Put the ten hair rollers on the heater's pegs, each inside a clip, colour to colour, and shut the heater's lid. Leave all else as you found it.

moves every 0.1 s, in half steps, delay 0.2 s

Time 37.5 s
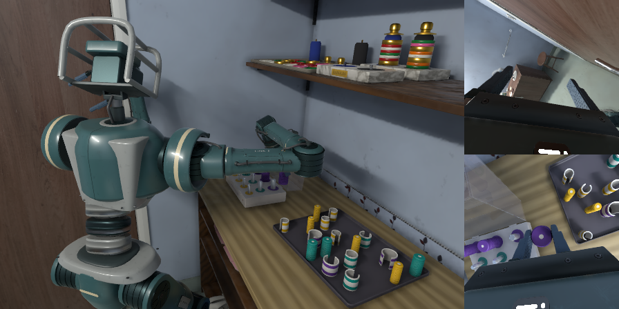C522 R554625521542590511525500403037e554580442 L356558532413544477535587536110e409608539

R457508582503492499500e482492583
R469518559e485498561
R482520534
R494512515
hold
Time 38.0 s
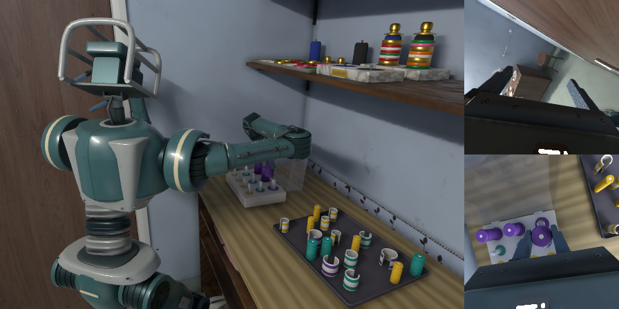C522 R543628542541590514531500405037e551577465 L356558532413544477535587536110e409608539

hold
hold
R510504502
R522510504
R530518505
R529522507
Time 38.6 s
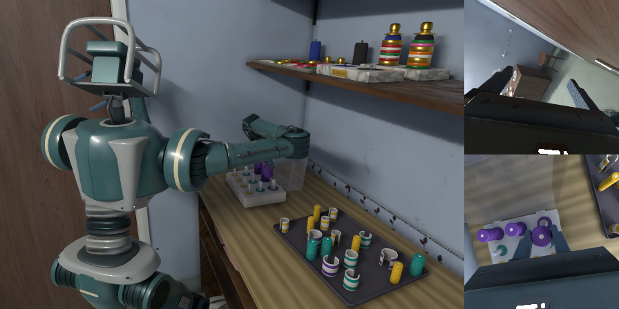C522 R544629543541590514532501405037e551578467 L356558532413544477535587536110e409608539

R520522504
R506520500
R500520500
R498522499
R500532500
